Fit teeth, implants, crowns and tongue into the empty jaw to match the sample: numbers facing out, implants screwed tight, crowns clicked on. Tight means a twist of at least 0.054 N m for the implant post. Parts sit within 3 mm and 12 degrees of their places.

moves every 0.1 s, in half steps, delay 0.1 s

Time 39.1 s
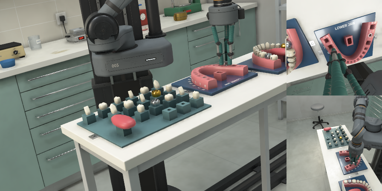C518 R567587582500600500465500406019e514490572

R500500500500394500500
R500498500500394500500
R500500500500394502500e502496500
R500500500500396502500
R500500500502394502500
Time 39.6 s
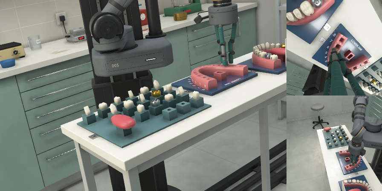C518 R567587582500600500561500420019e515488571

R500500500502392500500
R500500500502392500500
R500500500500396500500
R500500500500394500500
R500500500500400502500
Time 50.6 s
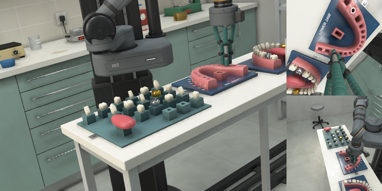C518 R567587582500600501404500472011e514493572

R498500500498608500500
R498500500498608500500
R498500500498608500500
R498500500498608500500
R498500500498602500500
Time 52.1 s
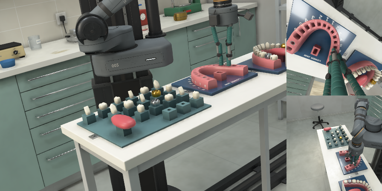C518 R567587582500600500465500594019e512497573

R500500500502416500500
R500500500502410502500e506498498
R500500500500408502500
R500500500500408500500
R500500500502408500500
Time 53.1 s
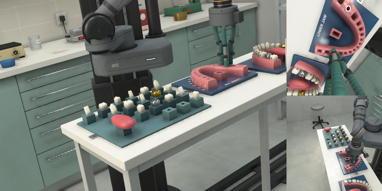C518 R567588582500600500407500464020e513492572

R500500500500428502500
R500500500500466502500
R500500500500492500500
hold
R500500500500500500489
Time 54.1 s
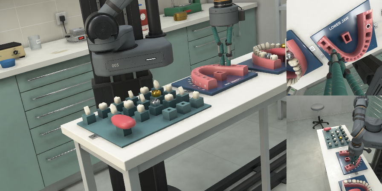C518 R567588582500600500435500424011e515491572

R498500500500526500500
R498500500500568500500e492510501
R498500500500572500500
R498500500500538500500
hold
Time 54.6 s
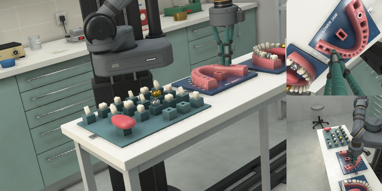C518 R567588582500600500412500452011e514492572

hold
R498500500498544500500
R498500500498580500500
R498500500500558500500
R498498500500522500500
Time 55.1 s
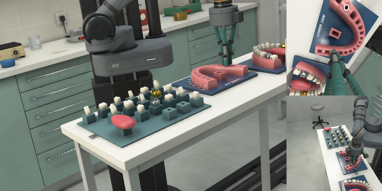C518 R567588582500600500401500484011e513493572

hold
hold
R498498500500544500500
R498498500500582500500
R498498500498560500500
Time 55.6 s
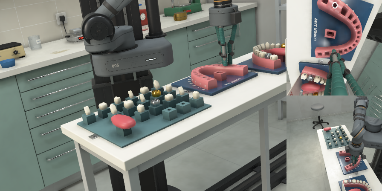C518 R567588582500600500400500507011e513494572

R498498500498522500500
hold
hold
R498498500500544500500e496510502
R498500500500582500500
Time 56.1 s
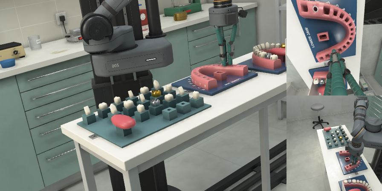C518 R567588582500600500407500537011e512495573

R498500500500560500506
hold
R498500498500504502500
hold
hold
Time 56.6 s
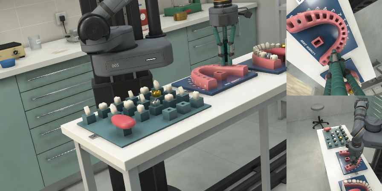C518 R567588582500600500426500567013e512496573

hold
R498500498500500500510
R498500498500500500507
hold
hold
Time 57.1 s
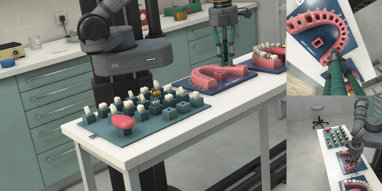C518 R567588582500600501427500568020e512496573

hold
hold
hold
R500480500
R500460500500500500503
R496456498500496500503
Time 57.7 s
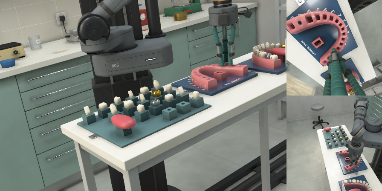C518 R567586582500600500426500568020e512495573

R487462493500492500504
R465472480500488502500
R442482468500482502507e449460485
R423490459500478500500e437448480
R413496454500474500506e428448479
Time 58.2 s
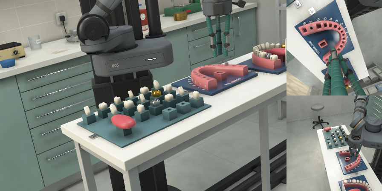C518 R560577578500600500420500560029e504487570

R410498450500474502500e429458481
R411498452500474502506e431462483
R411500452500474502500e431466485
R411500452500474502506
R408498450500474502500
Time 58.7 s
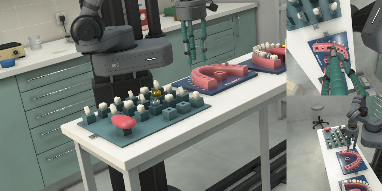C518 R533576563501600500407501537041e479474565

R411498452500474502506
R411500452500474502500
R411500452500474504506
R411500452500474504500
R413500452500474502505
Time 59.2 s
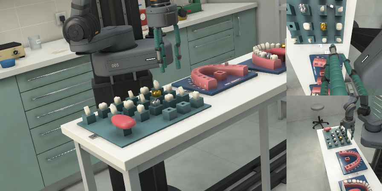C518 R511576551500600501401500515053e463470564

R417502454500476502500
R425502459498478502503
R442504468498482502500
R458506477498488502500
R479510487
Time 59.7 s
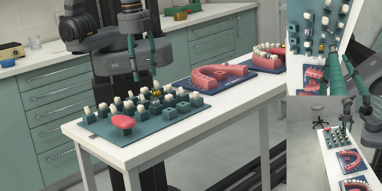C518 R490577540500600501400500493060e451468566

R494512494500498502500
R500510498
R502508500
hold
hold
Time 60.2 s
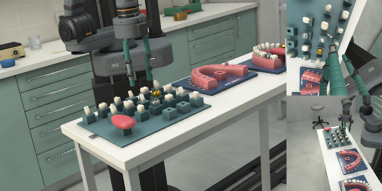C518 R487580538499600501400499490060e451468565

hold
R502516498500500500497
R504534498500500500496
R506542498
R508540495
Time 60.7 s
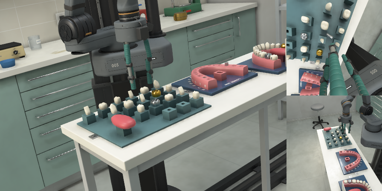C518 R488585538499600501400499490056e456470562

R504540498
R500540500
R500532500
R500524500
R500516500
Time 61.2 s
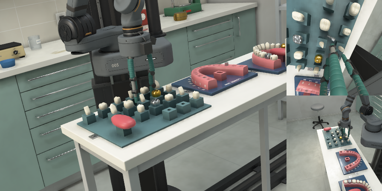C518 R489594537499600501400499490056e462473558

R500510500
hold
hold
hold
R494500496
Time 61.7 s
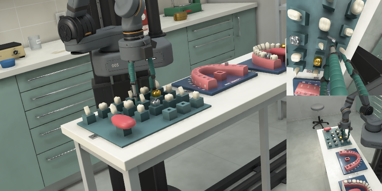C518 R489597537499600500400499490056e463474557

R489500493
R489500491
R491500493
R494500496
R498500498
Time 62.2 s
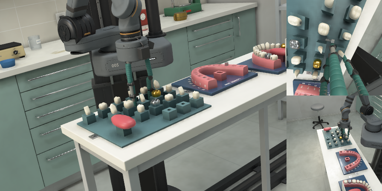C518 R486597536499600500400499490056e462474556

hold
hold
R500478500
R500454500500500500497
R500436500
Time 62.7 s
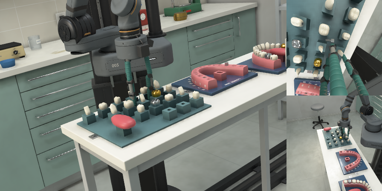C518 R486593535499600500400499490056e460473557

R498426498500498500489
R489430489500496500500
R479442479500494502484
R464466466502494502500
R455486457502494502488
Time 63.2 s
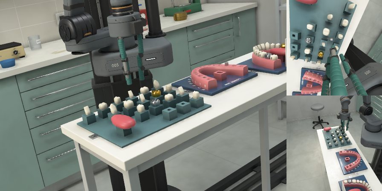C518 R483576532500600500401500487037e449468565

R457500461500494500500
R468506470
R483512485500498502500
R496516494
R500512498
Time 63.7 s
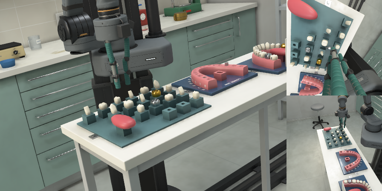C518 R475577524500600501401500483028e447469563

R500506500
hold
R500502500
hold
hold
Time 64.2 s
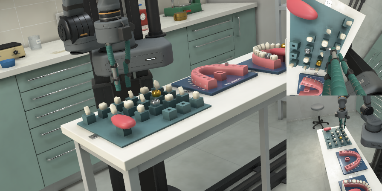C518 R475578524499600500401500483028e448469562

hold
R506518504500498500500
R514538505500494500497
R519546507500494500500e523514478
R517546507500494500500e523516478
R508544505e523514480
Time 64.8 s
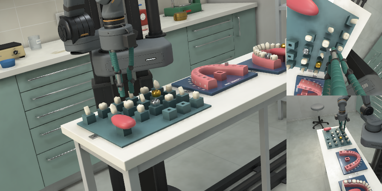C518 R478587526499600501402499480025e453472557

R504540502
R502532500
R500524500
R498516500
R498510500
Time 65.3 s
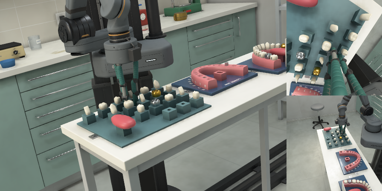C518 R479595526499600501402499478025e457474553

R500506500
hold
hold
hold
R500500500500500498487
hold
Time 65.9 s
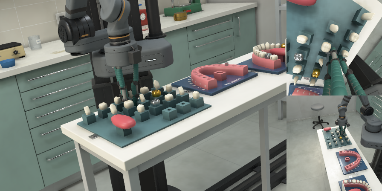C518 R478597526499600501402499478025e457475552

hold
hold
hold
hold
R500486500
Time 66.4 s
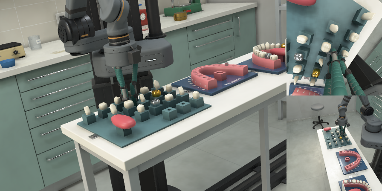C518 R478597526500600500402500478017e457475552

R500462500
R500448498498496502500
R502452498496490506500
R503462492495482510500
R509470485495474512500
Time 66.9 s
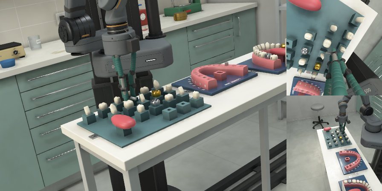C518 R478587526499600499403498475017e453471558

R513480479493470515500
R516490475493468517500
R518496473493468517500
R520498471493468517500
R518500471493468519500
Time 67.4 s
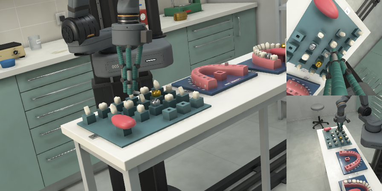C518 R482582519486598490417482448017e460471556

R518500471495470518500
R518500473497470518500
R518498473497470518500
R518498471497470518500
R518500471497470520500
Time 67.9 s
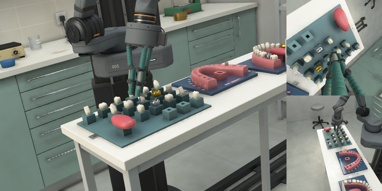C518 R487582512473594481439468427017e472474551

R518500471497470520500
R518498473499470522500
R518498473499472522500
R518500473499472522500
R518500473501472522500
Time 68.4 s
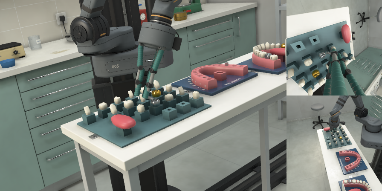C518 R492582505462588472466459415017e482477547

R518498473504474524500
R520498471504474524500
R520500471504474524500
R518502473504474526500e541528489
R518504475504474526500e547530489
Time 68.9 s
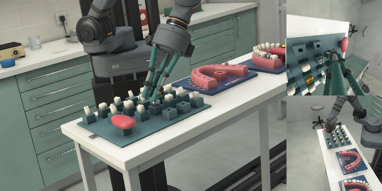C518 R497582497452580464498458409017e495482543

R514514477506476524500e547528487
R513524481505480520500
R507530489503486516500
R502534496
R502528502
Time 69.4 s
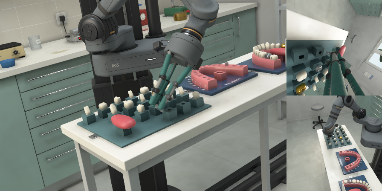C518 R501586491443571458524465409017e507490539

R504512506
R508498505
R508492505
R508490505
R509490507
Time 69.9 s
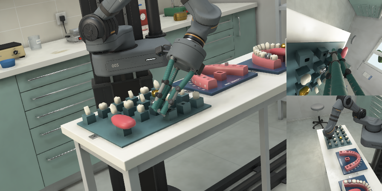C518 R502589492444570457525465410017e509492540

R509490507
R508492505
R506494504
R506496504
R504498504
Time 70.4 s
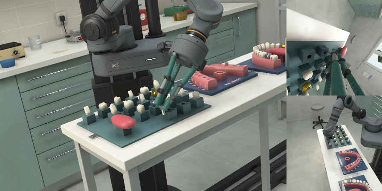C518 R504587494443570457525465410017e510491541

hold
R502500502
hold
R502500502
hold
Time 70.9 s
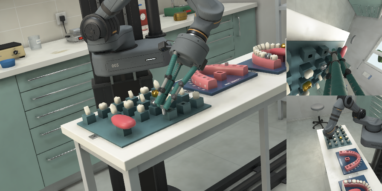C518 R504587494443570457525465410017e510491541

hold
hold
R500484500
R502472502
R513478509
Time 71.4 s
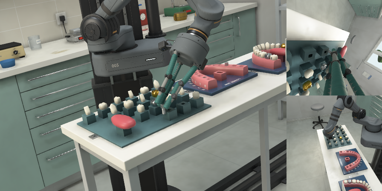C518 R505585494444571457525465410017e509489542

R521492515
R519506513
R511516507
R502520504
R500520502
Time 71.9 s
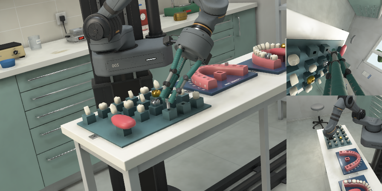C518 R508584497443570457525465410017e512490543

R500520500
R500518500
R500512500
hold
hold
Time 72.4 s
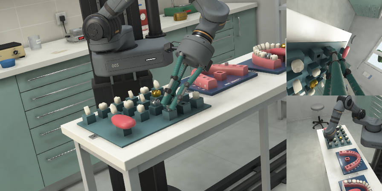C518 R509589497443570457525465410017e514492542

R500500500500500500510
hold
hold
hold
hold
hold
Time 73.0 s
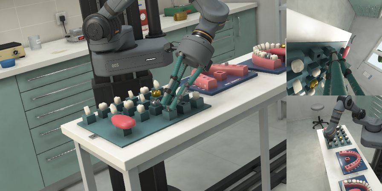C518 R508589497443570457525465410021e514492542

hold
hold
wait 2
R500502500511500487500
R500504500520500475500
R500504502522500470500
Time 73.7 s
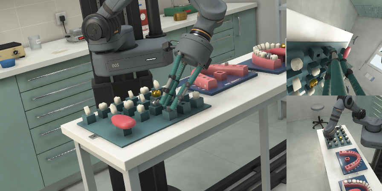C518 R508589497448576461522468408026e512491542

R502504504522500470500
R504504506524500472500
R504504506524500470500
R502504506522500470500
R501504508522500470500
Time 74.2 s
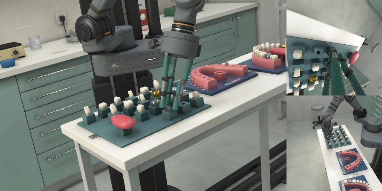C518 R509589497472594479515483403027e494483538

R500504506522500472500
R502504502520500473500
R502506498518500475500
R498506498515500479500
R498504500509500487500
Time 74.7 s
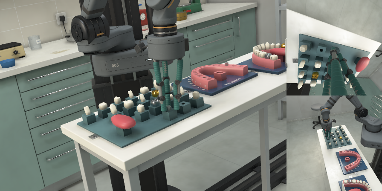C518 R509590498498600499514499401027e480481533

hold
R500502500
hold
R500502500500500500482
hold
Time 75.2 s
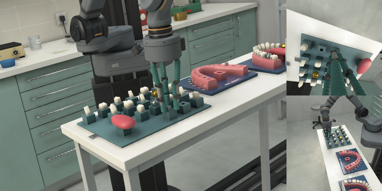C518 R509590498500600500513500401026e479481533

hold
hold
hold
hold
R502496504
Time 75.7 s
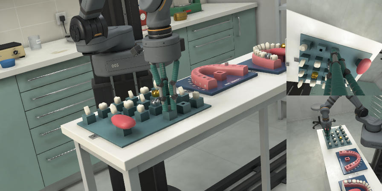C518 R509591497500600500513500401011e478481533

R502478504
R502456506500498500500
R507438512500486500500
R513434519500470500500
R522448535500464500500
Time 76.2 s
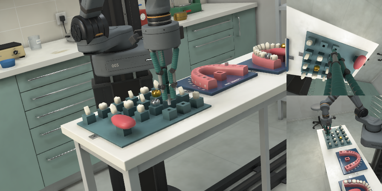C518 R510579500500600500524500403011e476476538

R532468552502464502500
R536484564502462502500
R541494565500462500500
R541500565500464500500
R539500566502464500500
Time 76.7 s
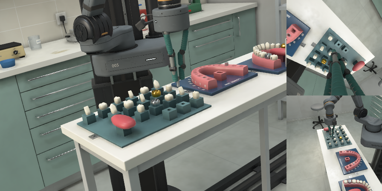C518 R520574516500600499556500417011e478473547

R539500568502462500500
R539500568502462500500
R541500565502464500500
R541500565502464500500
R541502567502462500500
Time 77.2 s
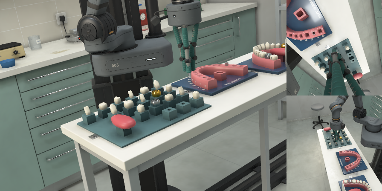C518 R530574533499600500579500439011e482472552

R541502567502462500500
R539504566500464500500
R538506562500466500500
R532510554502470500500
R525512540502476500500
